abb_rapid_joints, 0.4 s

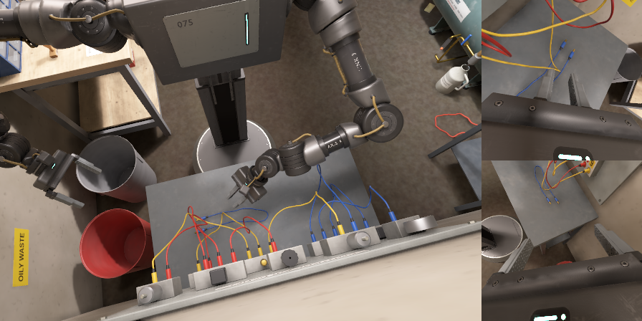R joints 58 106 -91 121 -21 21 27, 343 -462 290, 45 58 -68, 89 -29 34, 110. L joints 62 21 -102 104 -23 -30 79, 451 -55 142, 25 -65 -72, -91 -40 4, 26. Torso joints 914. Base. Camera 649 -33 1078, -33 4 -94, 22 97 -4
T_ROB_R: MoveAbsJ [58.0,105.5,-90.5,120.7,-20.8,21.5,27.4], vmax, fine, tool0;
T_ROB_R: g_MoveTo 110.0;
T_ROB_L: MoveAbsJ [61.9,20.8,-101.8,104.4,-23.3,-30.4,79.2], vmax, fine, tool0;
T_ROB_L: g_MoveTo 26.5;
Set_torso [913.7];
Set_base [0.0,0.0,0.0];

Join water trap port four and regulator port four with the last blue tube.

T_ROB_R: MoveAbsJ [57.9,105.4,-90.8,120.7,-20.6,21.4,27.3], vmax, fine, tool0;
T_ROB_L: MoveAbsJ [57.6,6.8,-104.4,84.4,-22.1,-25.1,72.9], vmax, fine, tool0;
Set_torso [915.1];
Set_base [0.1,0.0,0.0];
